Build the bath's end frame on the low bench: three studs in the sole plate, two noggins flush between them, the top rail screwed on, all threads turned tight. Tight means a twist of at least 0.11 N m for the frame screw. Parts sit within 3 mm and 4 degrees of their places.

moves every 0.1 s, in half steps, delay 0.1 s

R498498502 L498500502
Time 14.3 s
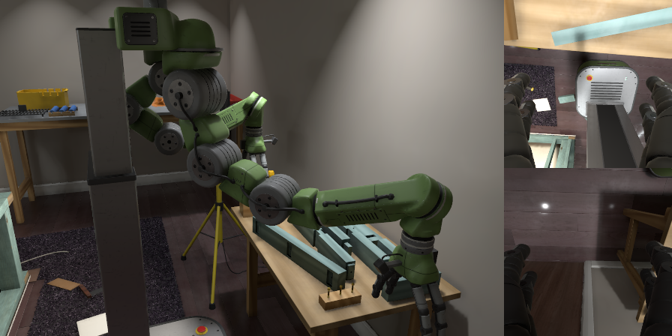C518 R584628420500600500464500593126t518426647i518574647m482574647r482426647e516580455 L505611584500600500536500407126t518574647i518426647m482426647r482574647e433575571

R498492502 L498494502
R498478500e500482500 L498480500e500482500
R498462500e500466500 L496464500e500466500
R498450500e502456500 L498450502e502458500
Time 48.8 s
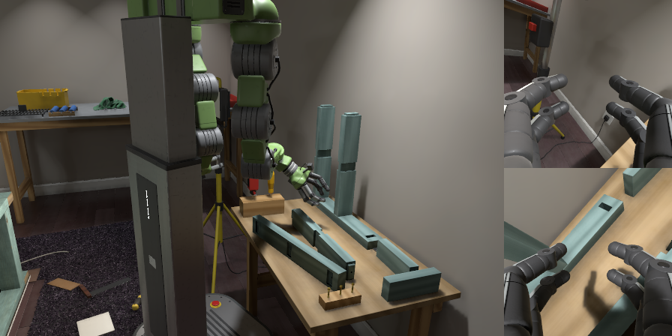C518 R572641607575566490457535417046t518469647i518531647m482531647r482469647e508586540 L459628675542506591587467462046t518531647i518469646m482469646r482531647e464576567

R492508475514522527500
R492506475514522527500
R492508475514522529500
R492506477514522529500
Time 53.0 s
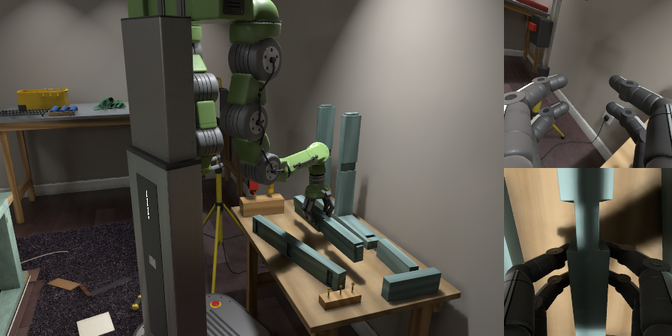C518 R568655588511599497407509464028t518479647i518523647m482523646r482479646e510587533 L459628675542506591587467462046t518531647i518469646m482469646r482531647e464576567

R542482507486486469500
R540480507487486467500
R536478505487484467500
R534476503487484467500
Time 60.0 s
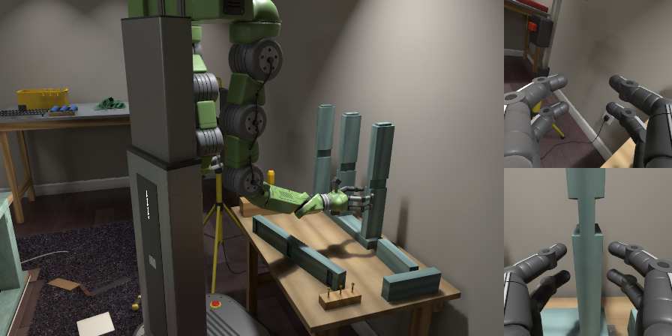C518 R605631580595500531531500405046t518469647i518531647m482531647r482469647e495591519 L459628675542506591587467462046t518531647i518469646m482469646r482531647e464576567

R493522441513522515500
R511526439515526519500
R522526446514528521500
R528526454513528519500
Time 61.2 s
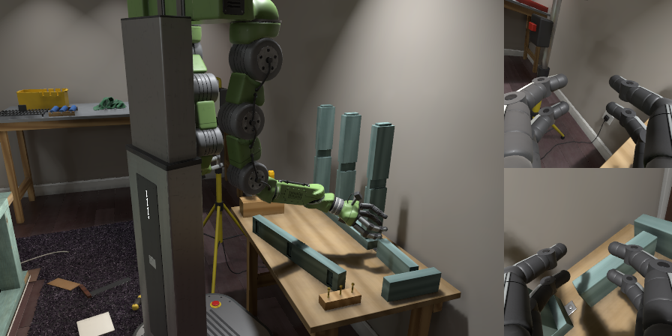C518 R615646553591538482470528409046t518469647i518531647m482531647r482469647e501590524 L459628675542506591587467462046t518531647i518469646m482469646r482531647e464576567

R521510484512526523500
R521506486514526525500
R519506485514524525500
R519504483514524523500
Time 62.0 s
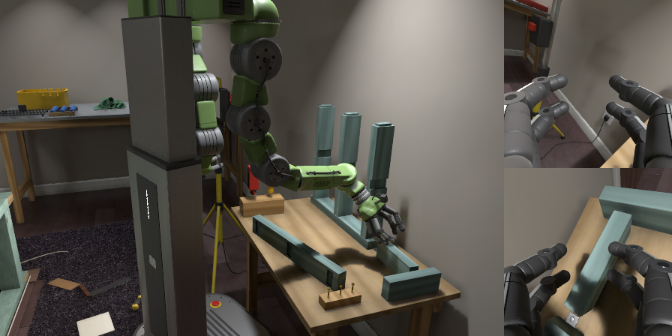C518 R623650545560572465430527434046t518469647i518531647m482531647r482469647e518587534 L459628675542506591587467462046t518531647i518469646m482469646r482531647e464576567

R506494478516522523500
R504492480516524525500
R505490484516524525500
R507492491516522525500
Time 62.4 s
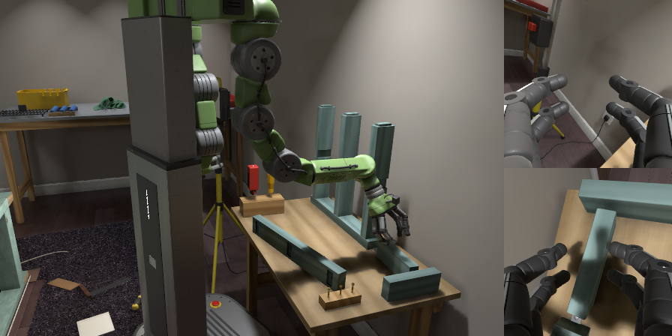C518 R624650541538587467414519452046t518469647i518531647m482531647r482469647e530583536 L459628675542506591587467462046t518531647i518469646m482469646r482531647e464576567

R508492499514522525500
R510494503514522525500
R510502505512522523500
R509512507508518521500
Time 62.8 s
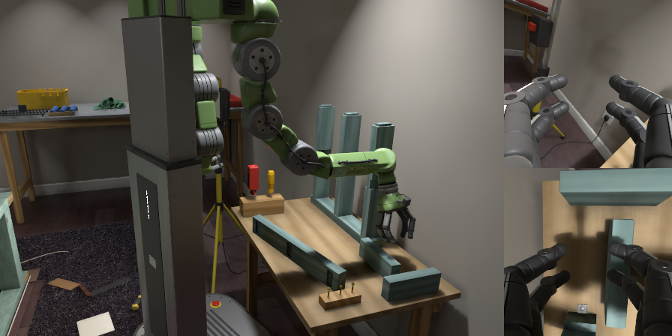C518 R625649540518594472406508467046t518469647i518531647m482531647r482469647e540579537 L459628675542506591587467462046t518531647i518469646m482469646r482531647e464576567

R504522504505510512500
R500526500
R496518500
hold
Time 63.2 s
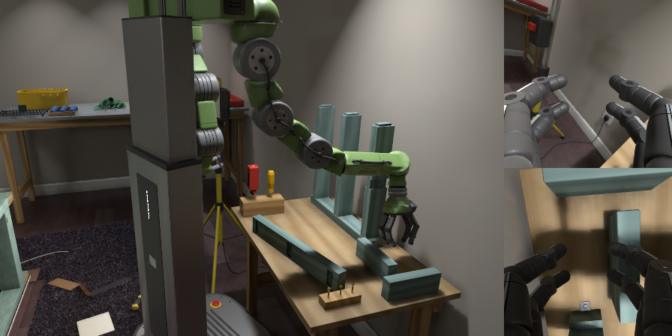C518 R626654541506597475403500475046t518469647i518531647m482531647r482469647e549575538 L459628675542506591587467462046t518531647i518469646m482469646r482531647e464576567

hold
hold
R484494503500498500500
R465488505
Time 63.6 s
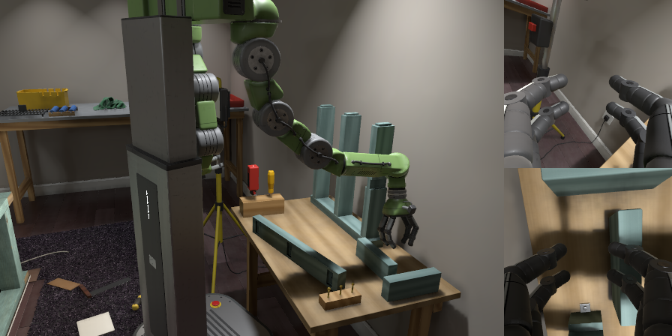C518 R626655541507597475403500475046t518469647i518531647m482531647r482469647e549575538 L459628675542506591587467462046t518531647i518469646m482469646r482531647e464576567

R443480508500496500500
R429476506500494500500
R435486505500494500500
R449502506498496500500
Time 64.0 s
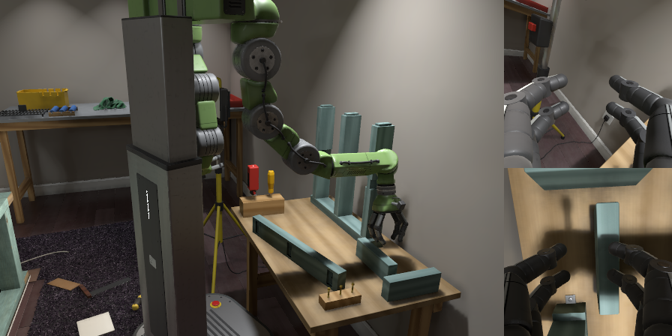C518 R614651543508597476404501471046t518469647i518531647m482531647r482469647e534581536 L459628675542506591587467462046t518531647i518469646m482469646r482531647e464576567

R472516504
R490524501
R500516500
R500504500
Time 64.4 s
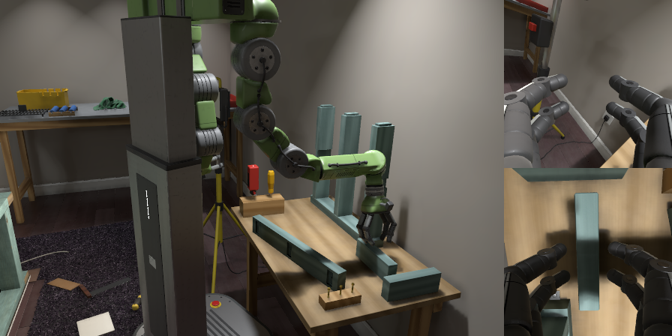C518 R609654544508596475405500470046t518469647i518531647m482531647r482469647e531582536 L459628675542506591587467462046t518531647i518469646m482469646r482531647e464576567

hold
hold
hold
R498514500
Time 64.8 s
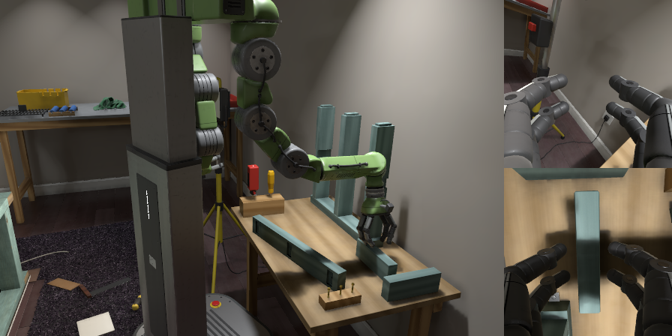C518 R609654544508596475405500470046t518469647i518531647m482531647r482469647e531582536 L459628675542506591587467462046t518531647i518469646m482469646r482531647e464576567

R498532500
R498548500
R500554500502500500500
R498554500
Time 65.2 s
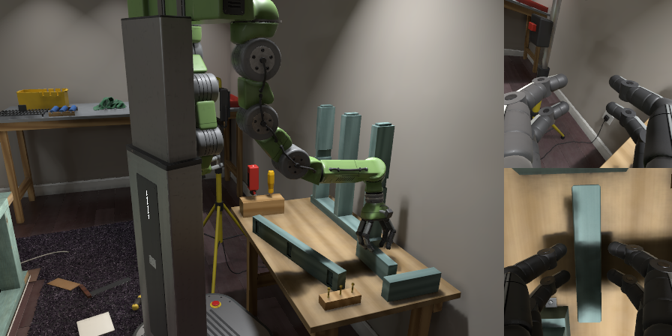C518 R609661543508596475405500470046t518469647i518531647m482531647r482469647e533583536 L459628675542506591587467462046t518531647i518469646m482469646r482531647e464576567

R498544500t500504500i500496500m500497500r500503500
R498526500t500506500i500494500m500495500r500505500
R498512500t500506500i500494500m500495500r500505500
Rt500506500i500494500m500495500r500505500
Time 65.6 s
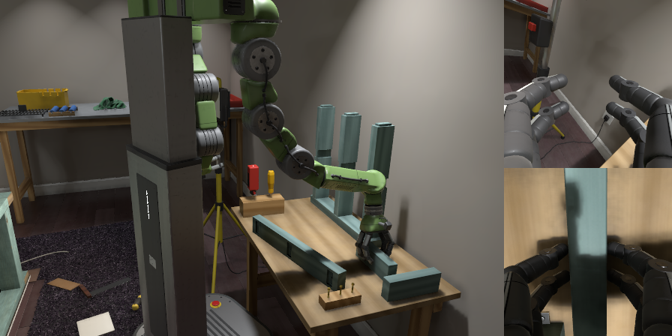C518 R609671543507597475405500470038t518473647i518527647m482528647r482472647e536583537 L459628675542506591587467462046t518531647i518469646m482469646r482531647e464576567

R498500500t500506500i500494500m500495500r500505500
Rt500503499i500498499m500495500r500505500
Rt500501499i500499499m500499500r500501500
Rt500513496i500482494m500484495r500515495
Rt500524491i500467486m500469487r500530487
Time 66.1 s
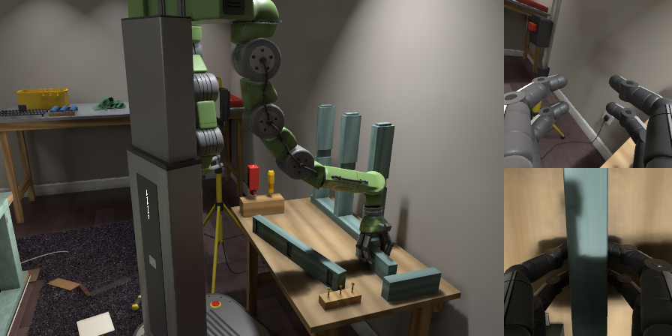C518 R609671544508597475405500470031t518477647i518524647m482524647r482477647e536583537 L459628675542506591587467462046t518531647i518469646m482469646r482531647e464576567

R498494500t500531485i500457477m500459478r500540478
R498476500
R498452502500500498500
R491436511501500490500r500538480
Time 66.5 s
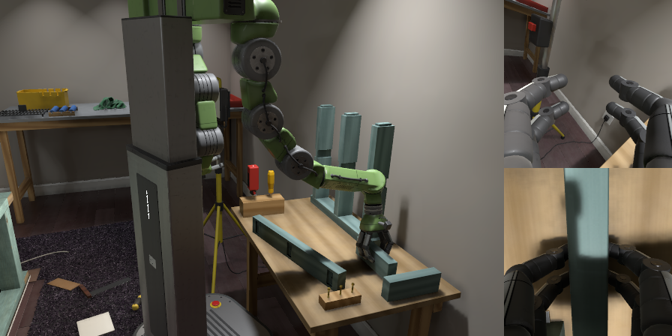C518 R609668543508597475405500470028t518479646i518523646m482523646r482479646e535583537 L459628675542506591587467462046t518531647i518469646m482469646r482531647e464576567

R484432523503500482500
R475444534506502472500
R468458544507502466500
R464466551507502464500
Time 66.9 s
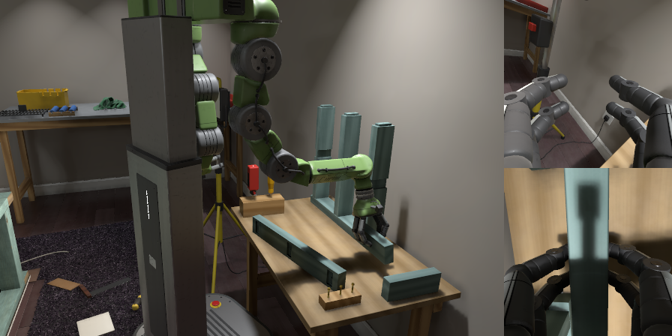C518 R605655551526594479406520471028t518479646i518523646m482523646r482479646e518586533 L459628675542506591587467462046t518531647i518469646m482469646r482531647e464576567

R466464555507502462500
R466464555507502462500
R466464553509502463500
R468464552509500463500
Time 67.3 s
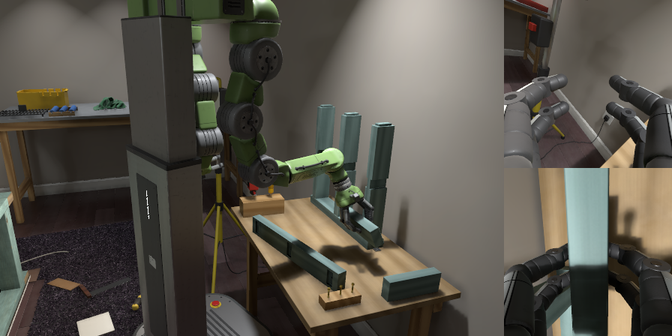C518 R598647563551584483415547474028t518479646i518523646m482523646r482479646e505587527 L459628675542506591587467462046t518531647i518469646m482469646r482531647e464576567

R470464552509500463500
R470466550511500465500
R470466548513498465500
R472466548513498465500
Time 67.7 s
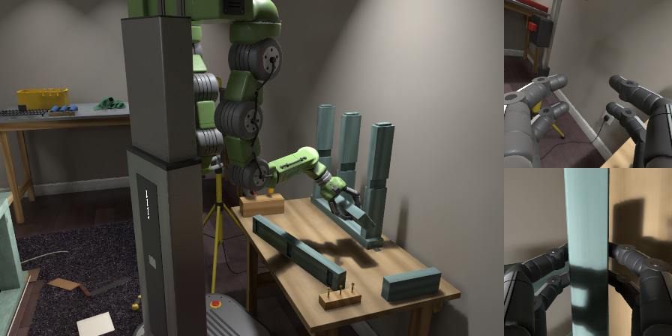C518 R593640573570570488429567478028t518479646i518523646m482523646r482479646e501588522 L459628675542506591587467462046t518531647i518469646m482469646r482531647e464576567

R470468546511498465500
R472466546513498463500
R475468542513496463500
R477468540513496465500
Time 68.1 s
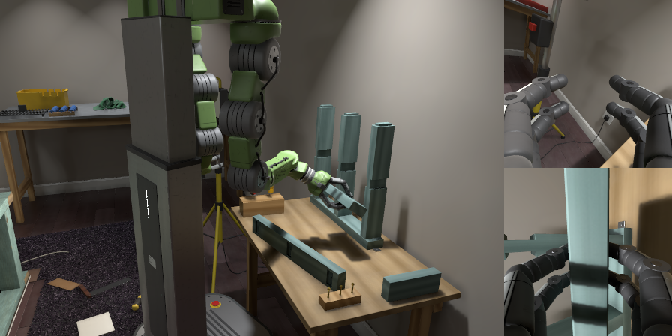C518 R587631584589546496454587484028t518479646i518523646m482523646r482479646e501588518 L459628675542506591587467462046t518531647i518469646m482469646r482531647e464576567

R477470538515496465500
R477470538515494465500
R477470536513494465500
R477470536513496465500
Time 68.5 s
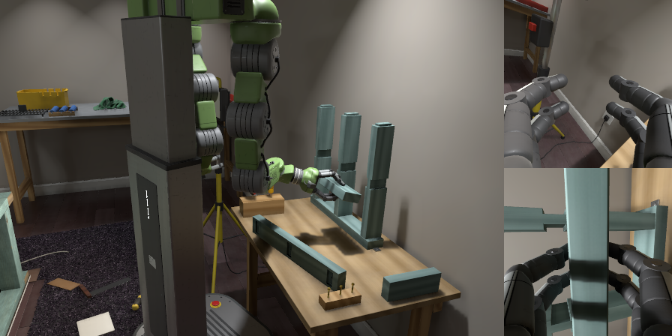C518 R583625592597525502475596492028t518479646i518523646m482523646r482479646e502589519 L459628675542506591587467462046t518531647i518469646m482469646r482531647e464576567

R481470539513496467500
R501476536510498473500
R526482532508498481500
R536488525
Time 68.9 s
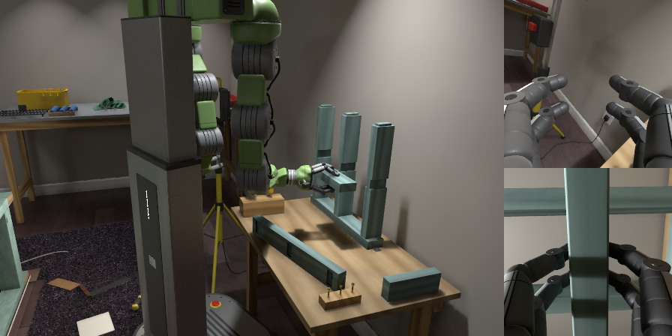C518 R583619601600501505499600500028t518479646i518523646m482523646r482479646e505591527 L459628675542506591587467462046t518531647i518469646m482469646r482531647e464576567

R533496513
R520498504500500500500
hold
hold
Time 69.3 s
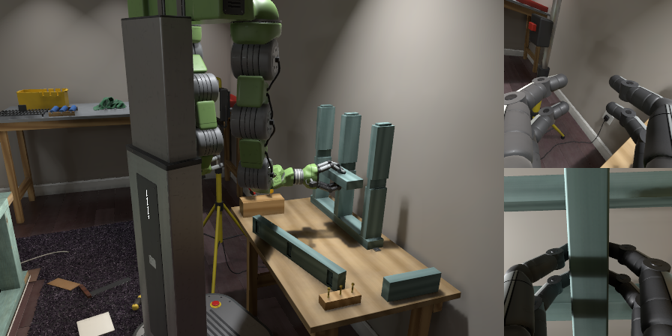C518 R588618603600500505500600500028t518479646i518523646m482523646r482479646e506591530 L459628675542506591587467462046t518531647i518469646m482469646r482531647e464576567

hold
R500498500
R506496502
R508494503500500498500
R508494503
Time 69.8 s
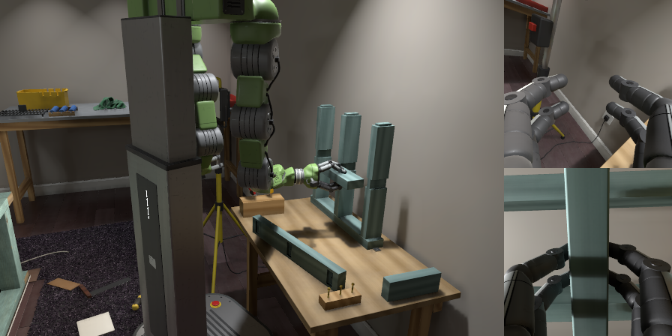C518 R589618603600500506500600500028t518479646i518523646m482523646r482479646e506591530 L459628675542506591587467462046t518531647i518469646m482469646r482531647e464576567

R510496501
R510496501
R510496503
R510498503
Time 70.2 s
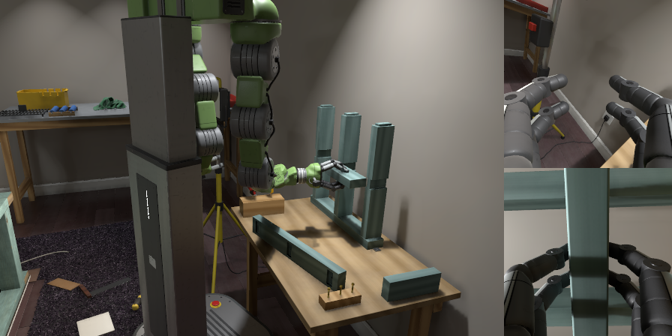C518 R592617604600499506501600500028t518479646i518523646m482523646r482479646e506591532 L459628675542506591587467462046t518531647i518469646m482469646r482531647e464576567

R508498503
R508498503t500528487m500459478
R506496502
hold
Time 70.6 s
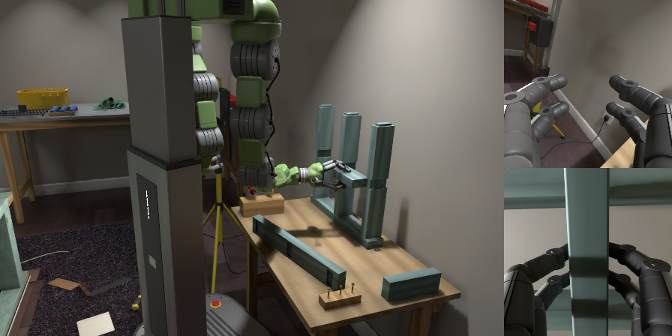C518 R593618604600499506501600500028t518479646i518523646m482523646r482479646e507591533 L459628675542506591587467462046t518531647i518469646m482469646r482531647e464576567

hold
hold
R512496503
R527496508
R533498511
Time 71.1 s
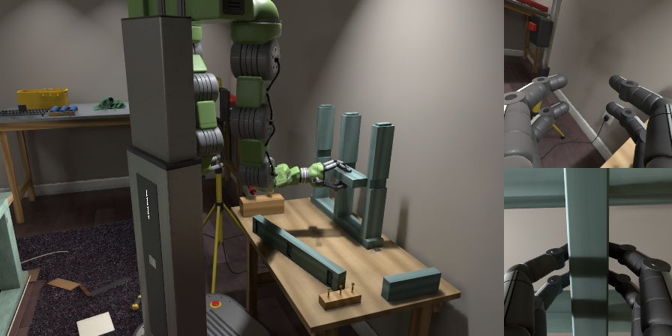C518 R595618604600500506500600500028t518479646i518523646m482523646r482479646e507590533 L459628675542506591587467462046t518531647i518469646m482469646r482531647e464576567

R533498511
R533498511
R533496511
R529496508
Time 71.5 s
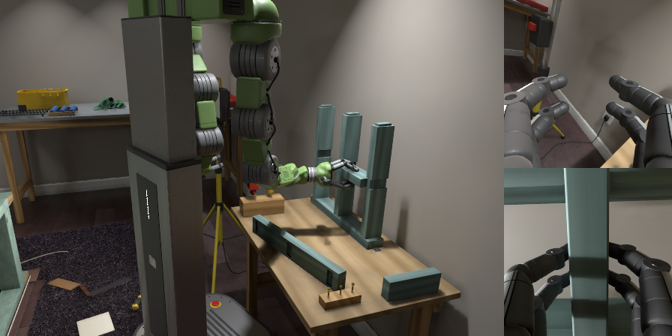C518 R603618607600499506501600500028t518479646i518523646m482523646r482479646e511590539 L459628675542506591587467462046t518531647i518469646m482469646r482531647e464576567

R525498508t500522491i500467486m500468485r500530487
R514498505t500508498i500488497m500488497r500511497
Rt500499500i500500501m500500501r500500501
Rt500499500i500501500m500501500r500499500
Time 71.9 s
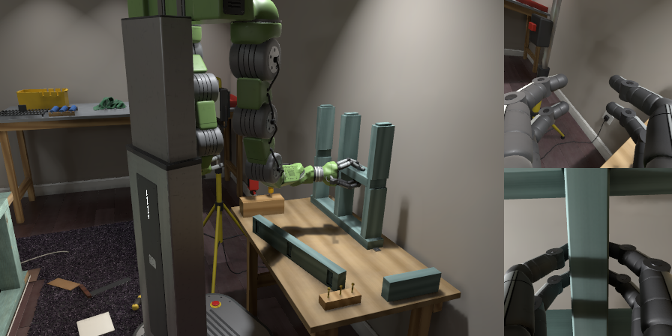C518 R608618609600499506501600500029t518479646i518524647m482524646r482478646e512589542 L459628675542506591587467462046t518531647i518469646m482469646r482531647e464576567

R498498498t500498499i500501499m500501499r500498499
Rt500498500i500501499m500501499r500498499
Rt500494500i500504499m500504499r500495500
Rt500493501i500505500m500505500r500493501
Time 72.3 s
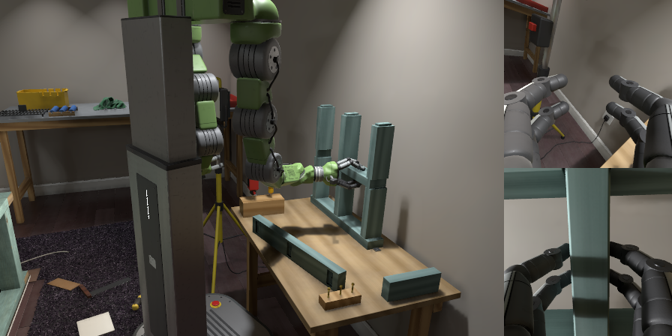C518 R608618609600499506501600500035t518476646i518527647m482527647r482476646e512589542 L459628675542506591587467462046t518531647i518469646m482469646r482531647e464576567

Rm500505500
Rt500497500i500502500m500502500
hold
Rm500499500r500499500
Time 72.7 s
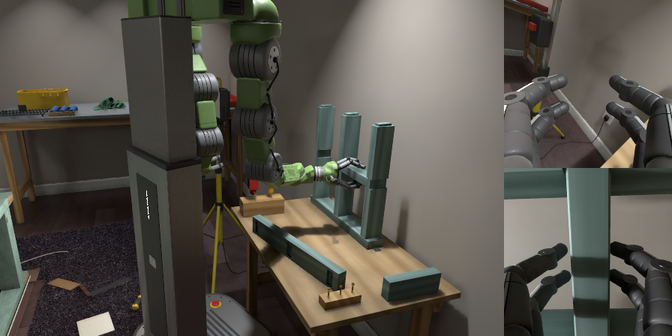C518 R608617609600499506501600500046t518469647i518531647m482531646r482470647e512589542 L459628675542506591587467462046t518531647i518469646m482469646r482531647e464576567

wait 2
R476498498
R452498496
R434500495
R429500490500502500500
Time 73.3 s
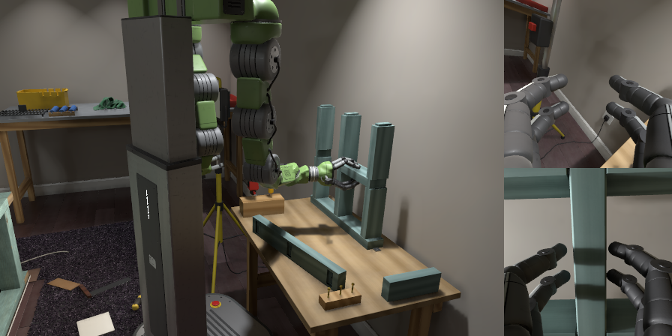C518 R599618608600500506500600500046t518469647i518531647m482531646r482469647e509590538 L459628675542506591587467462046t518531647i518469646m482469646r482531647e464576567

R440504475506508506500
R461508457511514515500
R488512443512518523500
R507516436514520525500
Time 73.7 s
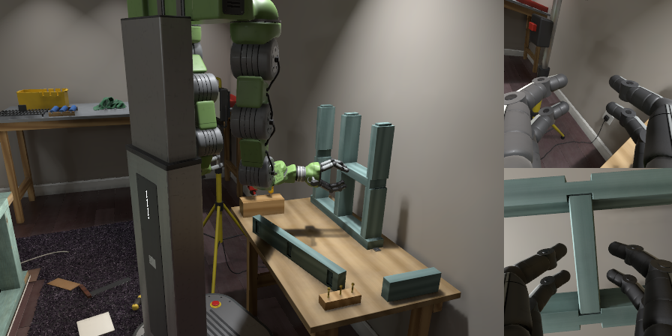C518 R590620600599510497490599507046t518469647i518531647m482531646r482469647e506590531 L459628675542506591587467462046t518531647i518469646m482469646r482531647e464576567

R515516433518522527500
R517518433518522527500
R517516433516522525500
R517516433516524525500
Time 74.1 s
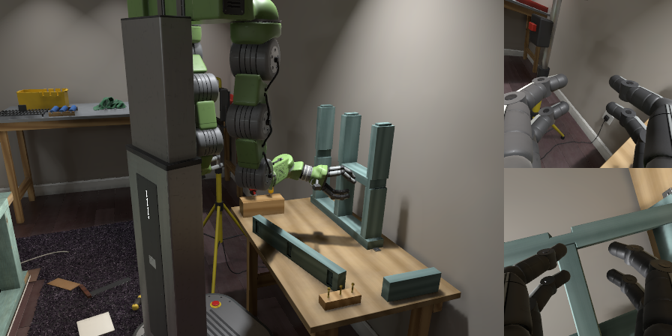C518 R594624585594531485473594522046t518469647i518531647m482531646r482469647e504590526 L459628675542506591587467462046t518531647i518469646m482469646r482531647e464576567

R517516433516524527500
R519516435516524527500
R523516436516522525500
R525516436518522526500
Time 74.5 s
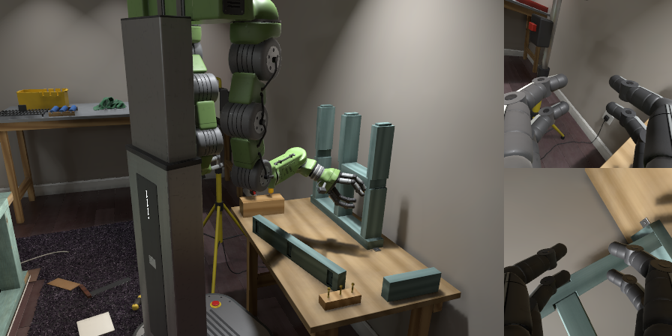C518 R597628572584549475462585537046t518469647i518531647m482531646r482469647e503589524 L459628675542506591587467462046t518531647i518469646m482469646r482531647e464576567

R527516436518522527500
R529516438516522527500
R531516438516522525500
R531518436518522526500
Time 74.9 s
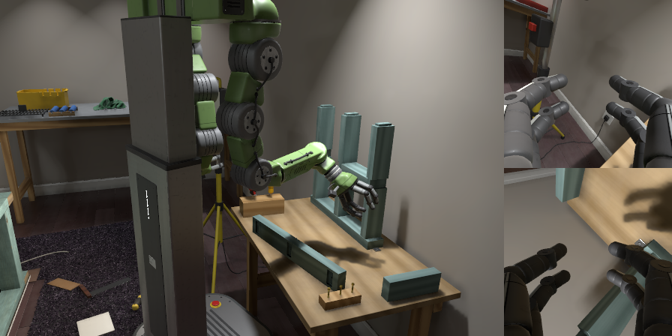C518 R603633558568568471453570554046t518469647i518531647m482531646r482469647e503588525 L459628675542506591587467462046t518531647i518469646m482469646r482531647e464576567

R531518434518522526500
R529518432518522526500
R528520428518522526500
R526518428520522526500
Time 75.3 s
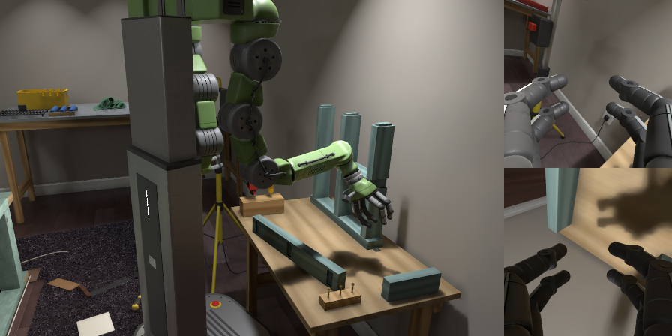C518 R609637544548583472452551571046t518469647i518531647m482531646r482469647e508588529 L459628675542506591587467462046t518531647i518469646m482469646r482531647e464576567

R524516426520522526500
R522516425520520524500
R520516425520520524500
R522518425522520526500
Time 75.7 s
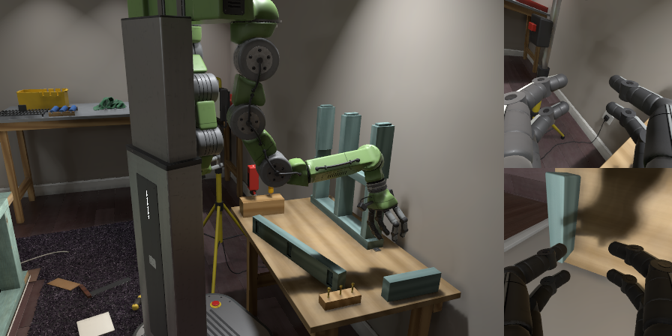C518 R615643526525595482457528586046t518469647i518531647m482531646r482469647e522586529 L459628675542506591587467462046t518531647i518469646m482469646r482531647e464576567

R524520424522520526500
R526520424520518526500
R522526429518516524500
R517534441515514519500
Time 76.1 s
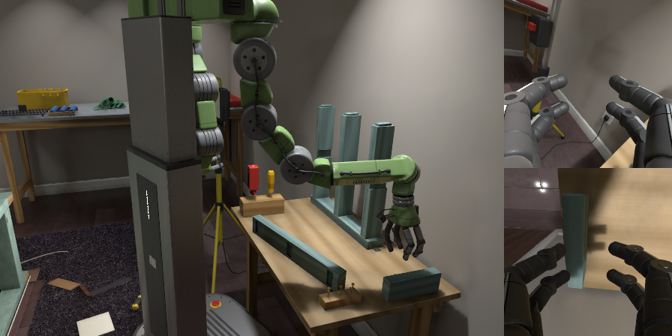C518 R619647512507600494465508593046t518469647i518531647m482531646r482469647e536582525 L459628675542506591587467462046t518531647i518469646m482469646r482531647e464576567

R507538464509508511500
R501534488
R496520500
hold
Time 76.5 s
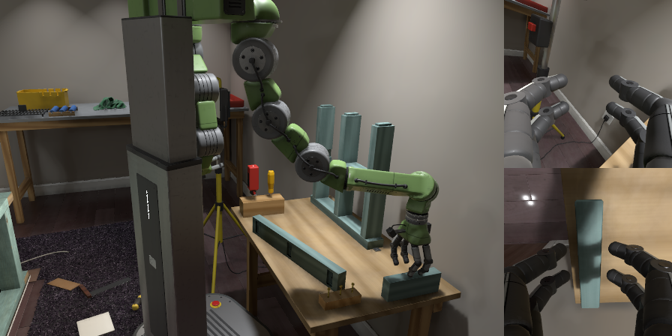C518 R621656506499600500470500595046t518469647i518531647m482531646r482469647e546578519 L459628675542506591587467462046t518531647i518469646m482469646r482531647e464576568

hold
hold
R498514502
R498530502500502500500
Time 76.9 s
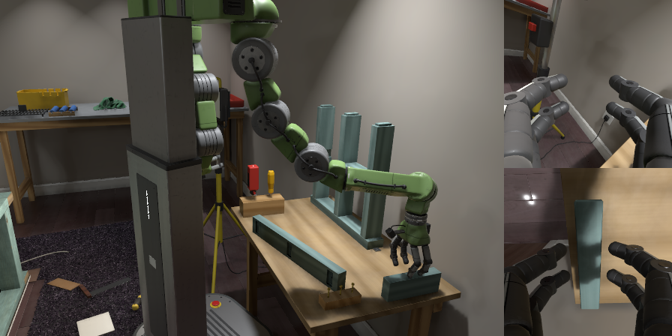C518 R621656506500600500469500595046t518469647i518531647m482531646r482469647e546578519 L459628675542506591587467462046t518531647i518469646m482469646r482531647e464576568

R498544502
R500550500
R498550500
R498540500t500503500i500497500m500497500r500503500
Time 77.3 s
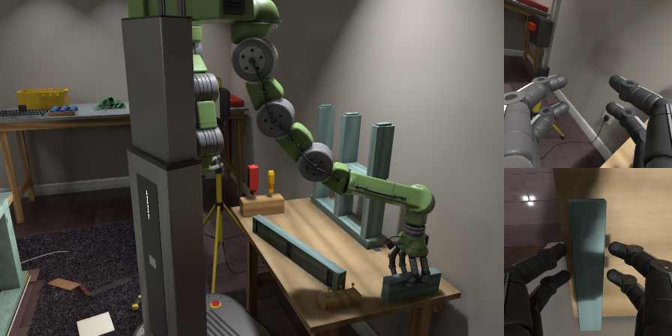C518 R621667506499600500470500595046t518469647i518531647m482531646r482469647e550577519 L459628675542506591587467462046t518531647i518469646m482469646r482531647e464576567

R496524500t500505500i500495500m500495500r500505500
R498510500i500495500r500505500
R498502500t500505500i500495500m500495500r500505500
R498500500t500505500i500495500m500495500r500505500
